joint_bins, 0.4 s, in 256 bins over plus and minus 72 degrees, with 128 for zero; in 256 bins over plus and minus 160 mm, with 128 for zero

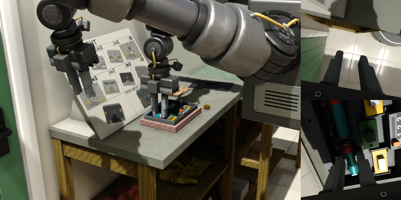R joints 104 -7 -110 96 -67 12 99, 450 37 28, 0 1 -100, -100 -6 0, 21. L joints 133 52 -125 113 -67 31 -116, 474 329 186, 2 -26 -97, -100 -5 0, 27. Torso joints 683. Base. Camera -169 944 486, 55 -76 -35, -82 -58 -3

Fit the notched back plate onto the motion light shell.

133 131 131 132 124 133 128 48 128 128 128 128 128 128 128 63 128 128 128 128
